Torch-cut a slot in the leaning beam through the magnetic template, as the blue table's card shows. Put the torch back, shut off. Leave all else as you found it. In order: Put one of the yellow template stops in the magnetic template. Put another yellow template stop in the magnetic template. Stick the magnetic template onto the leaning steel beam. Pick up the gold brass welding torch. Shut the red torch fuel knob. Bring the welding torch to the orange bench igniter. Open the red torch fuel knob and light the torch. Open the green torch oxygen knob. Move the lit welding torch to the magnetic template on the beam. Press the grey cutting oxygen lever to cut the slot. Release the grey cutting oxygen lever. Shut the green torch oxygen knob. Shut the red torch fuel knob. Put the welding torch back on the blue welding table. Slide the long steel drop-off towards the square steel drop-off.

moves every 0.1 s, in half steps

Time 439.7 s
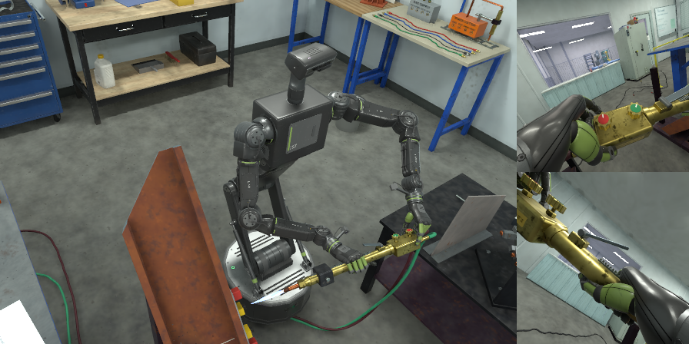C541 R622819482550558435534418453000t576558600i520533582m506528575r492525573l481525573e514798533 L671802516479585452468541586039t515489624i516415626m507455562r490457556l478459551e678743631

R485554499e511506506 L486562492
R487540499e511504501 L485548494
R488530500 L489536496
R492512502 L492520498
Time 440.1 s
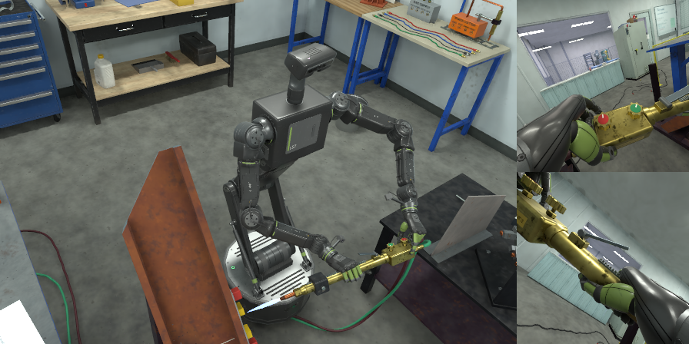C541 R620831481550558435534418453000t576558600i520534582m506528575r492525573l481525573e516799534 L669814515479585452468541586039t515489624i516415626m507455562r490457556l478459551e675755629

R495498504 L496506500
hold
hold
hold
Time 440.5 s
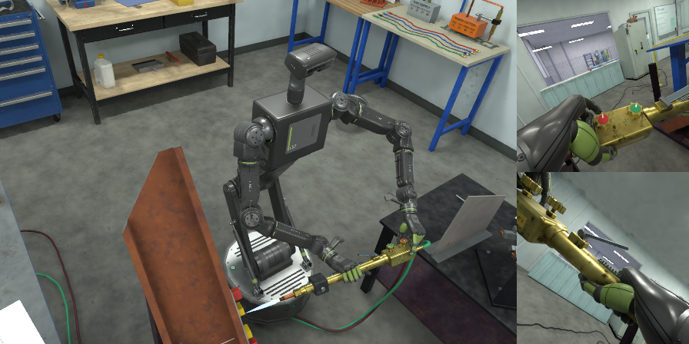C541 R620832481550558435534419453000t576558600i520534582m506528575r492525573l481525573e516799534 L669815515479585452468541586039t515489624i516415626m507455562r490457556l478459551e674756629

Lt503475496i501525496
Lt501494500i500506500
Lt500501500i500498500
Lt500503500i500496500
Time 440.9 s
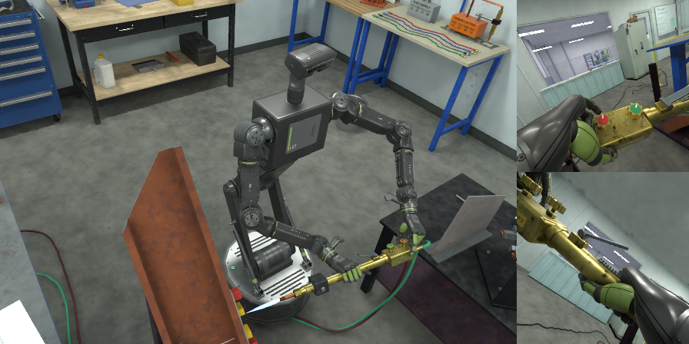C541 R620832481550558436534419453000t576558600i520534582m506528575r492525573l481525573e516799534 L669815515479585452468541586043t514492624i516414626m507455562r490457556l478459551e674756629

Lt500507500i500493500m500500501r500501501l500500501
Lt501512500i500488500m500501505r500502504l500501503
Lt501512499i500493500m500502507r500501503
R495490502507500492500 Lt501504500i500498500m500501508r500501507l501502506
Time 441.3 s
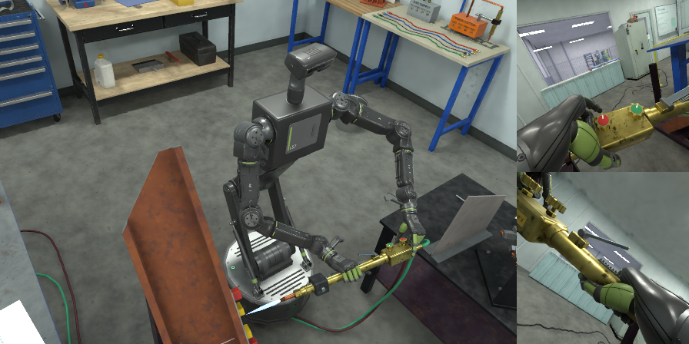C541 R620832482550558436534419453000t576558600i520534582m506528575r492525573l481525573e516799534 L669815514479585451468541585058t515503624i515403626m507456567r490459559l478460553e674756629

Lt500499500m500502505r500501505l500500504
Lt500497501m500501505r500500504l500500502
Lt500498500m500499504r500500502l500500502
Lm500499503r500500502l501501503
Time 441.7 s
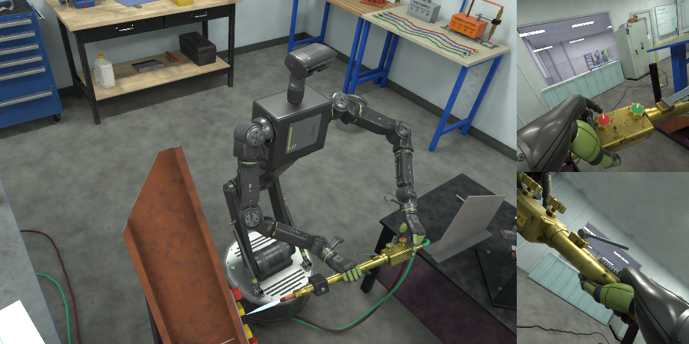C541 R620832481551557435533418454000t576559600i520534582m506528575r492525573l481525573e516799534 L669815514479585451468541585055t515501625i516405626m507457574r490459564l478460557e674756629

L497492505t500499500m499498502
L501476514
L504458523
L501442528500504500500m500500499
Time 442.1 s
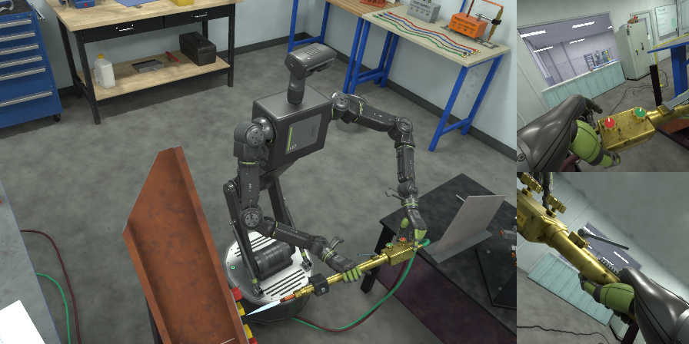C541 R620832481551557435533418454000t576559600i520534582m506528575r492525573l481525573e516799534 L670809518479585451468541585055t515501625i516405626m506456575r490459566l479461560e676752632

L487436523502508501500
R496490503507500495500 L461450501504512502500
L435468480504518502500
L425480470504520502500
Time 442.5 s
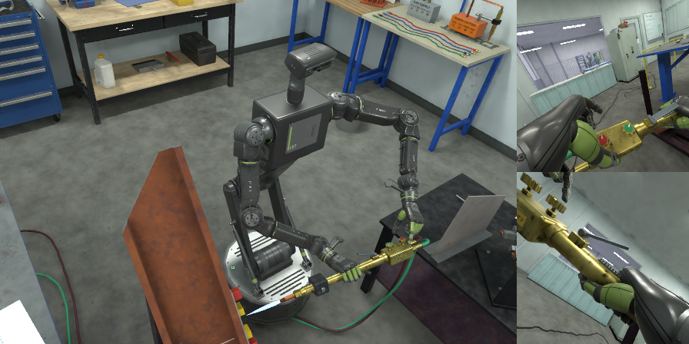C541 R620832481551557435533418454000t576559600i520534582m506528575r492525573l481525573e516799534 L661800516473585455477539589055t515501625i515405626m506456574r490459566l479461560e678741630

L425484466504520502500
L425486466505520503500
L424484467504520502500
L428484469504520502500
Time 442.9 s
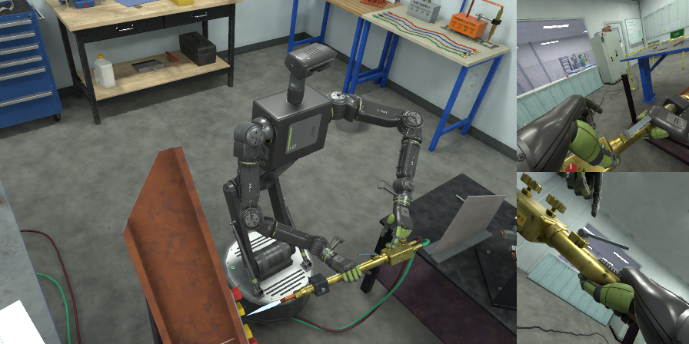C541 R620832481551557435533418454000t576559600i520534582m506528575r492525573l481525573e516799534 L645798509465586462490536593055t515501625i515405626m506456574r490459566l479461560e677734618

L435488473504518502500
L443488475502514501500
L450490479502512501500
L460492485502510501500
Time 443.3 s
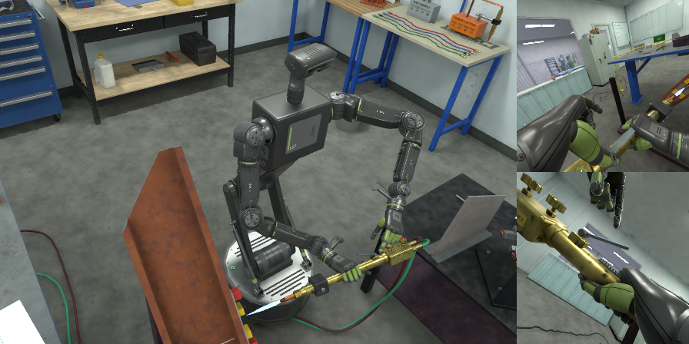C541 R620832481551557435533418454000t576559600i520534582m506528575r492525573l481525573e516799534 L634796503461586468499534594055t515501625i515405626m506456574r490459566l479461560e674729606

L472492489502508501500
L484494496
hold
hold
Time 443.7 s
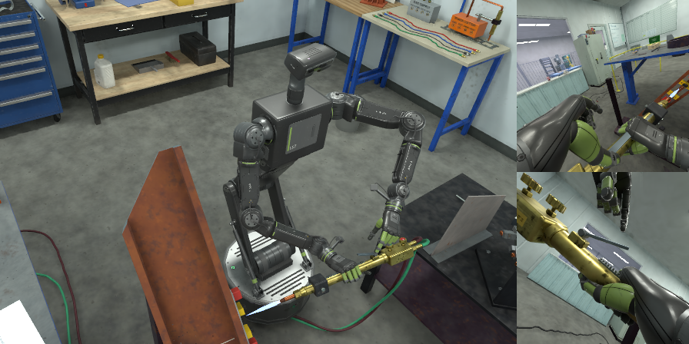C541 R620832481551557435533418454000t576559600i520534582m506528575r492525573l481525573e516799534 L631796502459586470502534594055t515501625i515405626m506456574r490459566l479461560e673727603

hold
hold
hold
R497490501
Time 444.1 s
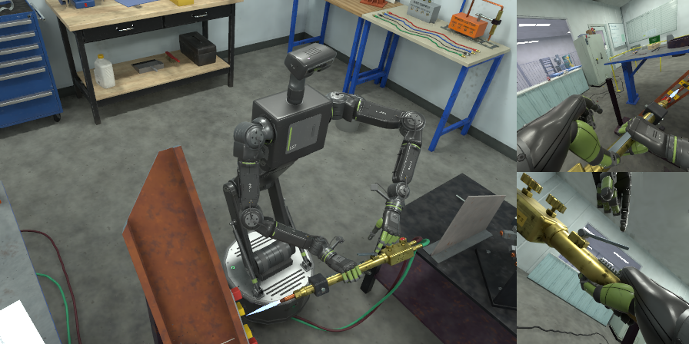C541 R620832481551557435533418454000t576559600i520534582m506528575r492525573l481525573e516799534 L631796502459586470502534594055t515501625i515405626m506456574r490459566l479461560e673727603

hold
hold
hold
hold
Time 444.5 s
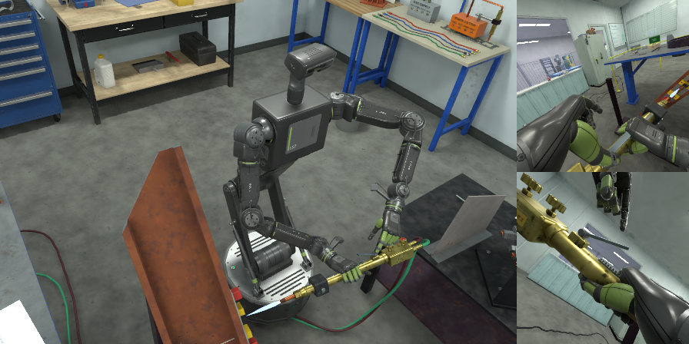C541 R620832481551557435533418454000t576559600i520534582m506528575r492525573l481525573e516799534 L632796502459586470502534594055t515501625i515405626m506456574r490459566l479461560e673727603

hold
hold
hold
hold
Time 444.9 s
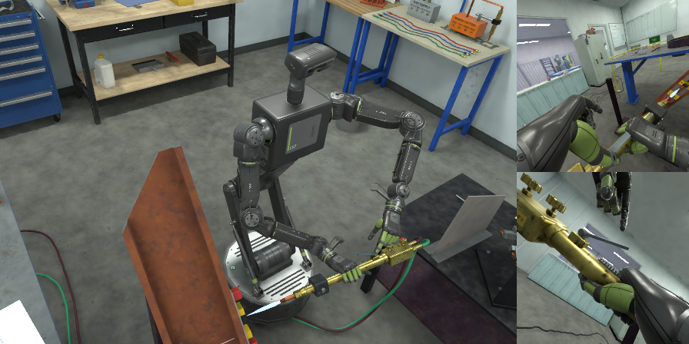C541 R620832481551557435533418454000t576559600i520534582m506528575r492525573l481525574e516799534 L632796502459586470502534594055t515501625i515405626m506456574r490459566l479461560e673727603

hold
hold
hold
hold
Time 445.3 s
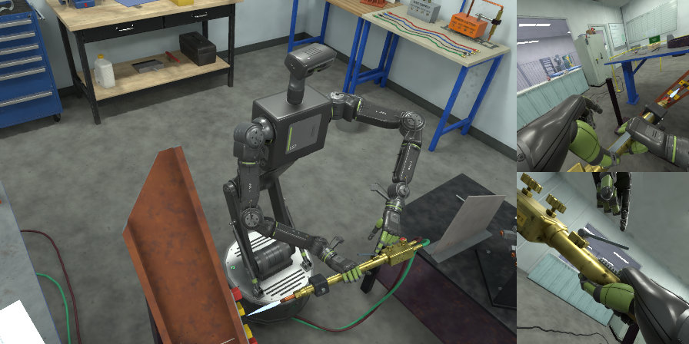C541 R620832481551557435533418454000t576559600i520534582m506528575r492525573l481525574e516799534 L632796502459586470502534594055t515501625i515405626m506456574r490459566l479461560e673727603

hold
hold
hold
hold
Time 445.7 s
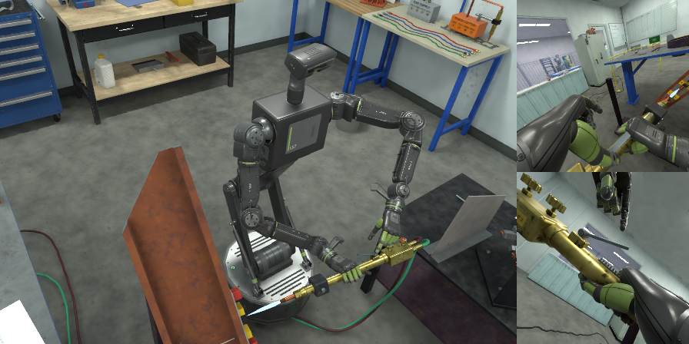C541 R620832481551557435533418454000t576559600i520534582m506528575r492525573l481525574e516799534 L632796502459586470502534594055t515501625i515405626m506456574r490459566l479461560e673727603

hold
hold
hold
hold
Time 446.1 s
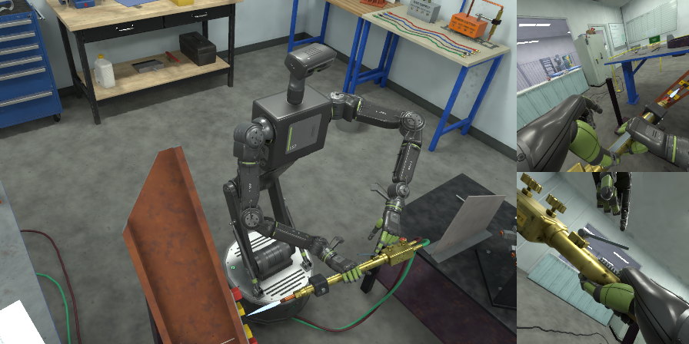C541 R620832481551557435533418454000t576559600i520534582m506528575r492525573l481525574e516799534 L632796502459586470502534594055t515501625i515405626m506456574r490459566l479461560e673727603

hold
hold
hold
hold
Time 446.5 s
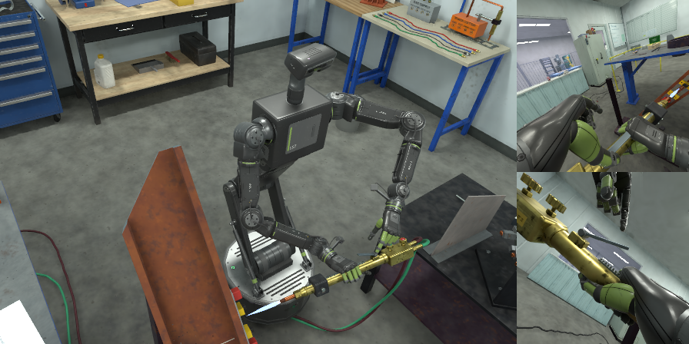C541 R620832481551557435533418454000t576559600i520534582m506528575r492525573l481525574e516799534 L632796502459586470502534594055t515501625i515405626m506456574r490459566l479461560e673727603

hold
hold
R471502491509500496500 L469506490t500496500i500503500
R445512476512500495500 L442516477t500489500i500510500
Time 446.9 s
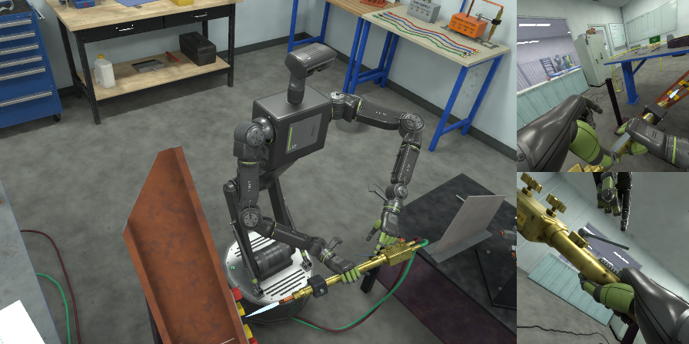C541 R617834480551557436534418454000t576559599i520534582m506528575r492525573l481525574e515799534 L628797500459586470502534594052t515499625i516407626m506456574r490459566l479461560e672729602

R429520468515498494500 L427522471501500498500t500489500i500510500
R431518467 L429520472t500490500i500510500
R437516470512498495500 L433518477498500499500t500490500i500510500
R445512476 L443514483496500498500t500490500i500511500e476536469
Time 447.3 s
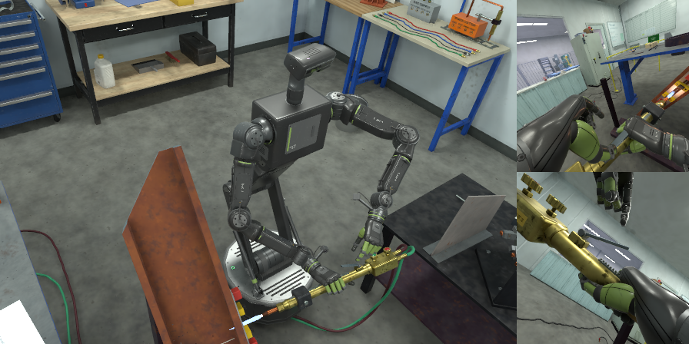C541 R604839473552559438534419452000t576559600i520534582m506528575r492525573l481525574e505797530 L615802494460587470502533594035t515488625i516419626m506456574r490459566l479461560e668738594

R459506484512500495500 L456510489t500491500i499512500
R467504489 L465508492498500499500t500492500i499506500
R482498495 L481504497t500498500i500505500
R491494500 Lt500497500
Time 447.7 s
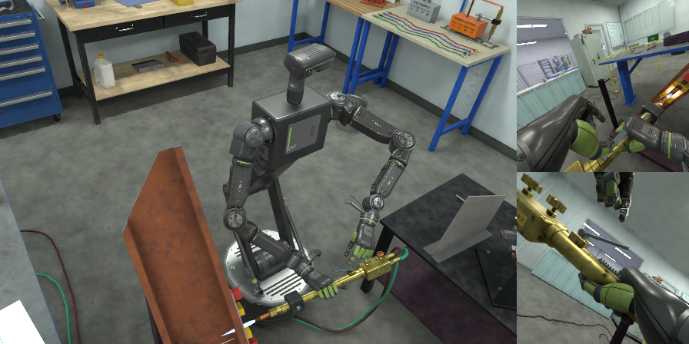C541 R598842470553560440534420450000t576559600i520534582m506528575r492525573l481525574e501796529 L607804491461587469502534594020t515478625i515429626m506456574r490459566l479461560e664742589

Lt500497499i500506499l500500499
Lt500498500i500501500l500499500
L500496504l501500500
Li500498500l500500501
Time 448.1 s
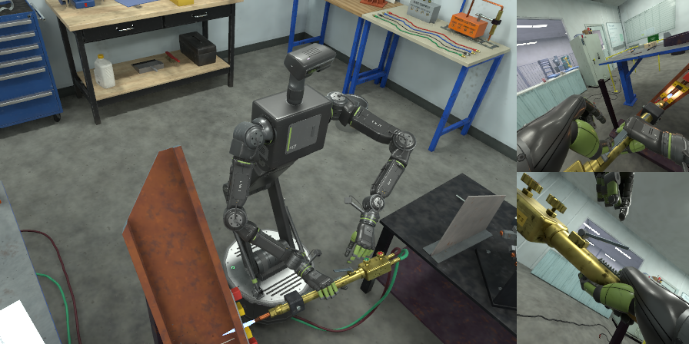C541 R598842470552560439534420450000t576559600i520534582m506528575r492525573l481525574e500796529 L608804492461587469502534594018t515476625i515431626m506456574r490459566l479461560e664743590

hold
hold
hold
hold
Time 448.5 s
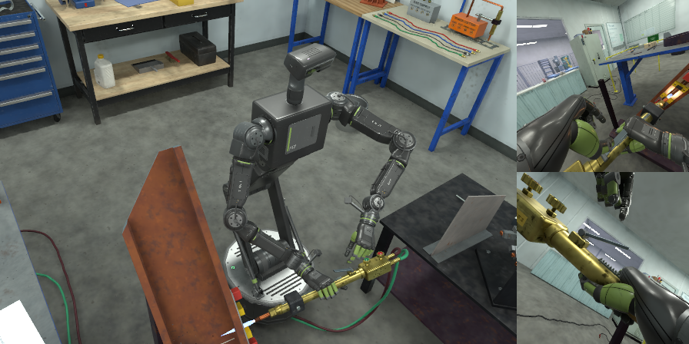C541 R598842470552560439534420450000t576559600i520534582m506528575r492525573l481525574e501796529 L608804491461587469502534594018t515476625i516430626m506456574r490459566l478461560e664743590

hold
hold
hold
hold
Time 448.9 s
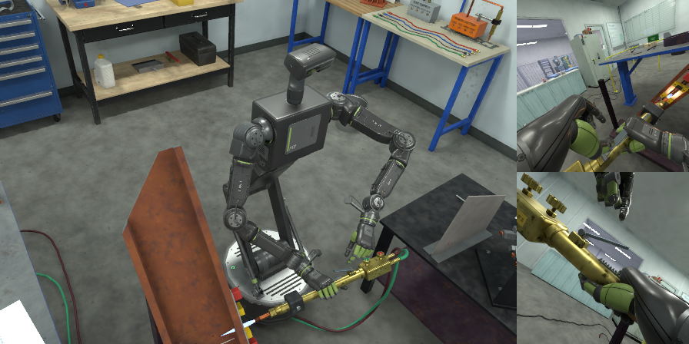C541 R598842470552560439534420450000t576559600i520534582m506528575r492525573l481525574e501796529 L608804491461587469502534594018t515476625i516430626m506456574r490459566l478461560e664743590

hold
hold
hold
hold
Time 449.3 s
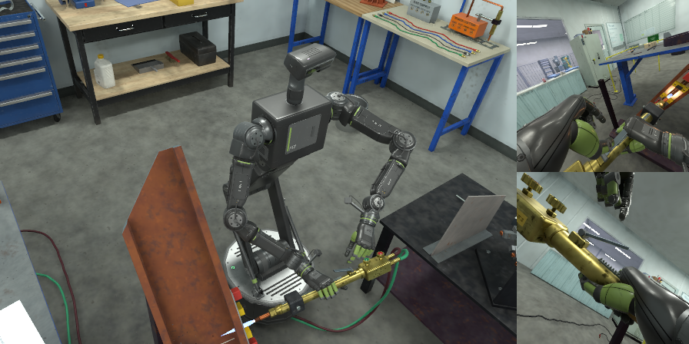C541 R598842470552560439534420450000t576559600i520534582m506528575r492525573l481525574e501796529 L608804491461587469502534594018t515476625i516430626m506456574r490459566l478461560e664743590

hold
hold
hold
hold
